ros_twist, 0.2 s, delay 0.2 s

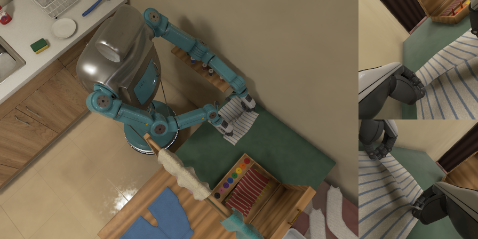R 596 4 817, 0 0 -100, 99 -12 0, 0, tips 16 44 121, 21 58 124, 4 61 123. L 660 184 817, 0 1 -100, -99 15 0, 0, tips 16 -43 122, 21 -57 124, 4 -58 124. Base. Camera 614 -485 2226, -19 30 -94, 91 42 -6

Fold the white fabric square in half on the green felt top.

right_twist: {linear: {x: 0.000, y: 0.000, z: 0.000}, angular: {x: 0.00, y: 0.00, z: 0.00}}
right_gripper: {position: 0.000}
right_thumb: {thumb_x: 0.000, thumb_y: 0.000, thumb_z: 0.000}
right_index: {index_x: 0.000, index_y: 0.000, index_z: 0.000}
right_middle: {middle_x: 0.000, middle_y: 0.000, middle_z: 0.000}
left_twist: {linear: {x: 0.000, y: 0.000, z: 0.000}, angular: {x: 0.00, y: 0.00, z: 0.00}}
left_gripper: {position: 0.000}
left_thumb: {thumb_x: 0.000, thumb_y: 0.000, thumb_z: 0.000}
left_index: {index_x: 0.000, index_y: 0.000, index_z: 0.000}
left_middle: {middle_x: 0.000, middle_y: 0.000, middle_z: 0.000}
cmd_vel: {linear: {x: 0.000, y: 0.000}, angular: {z: 0.00}}
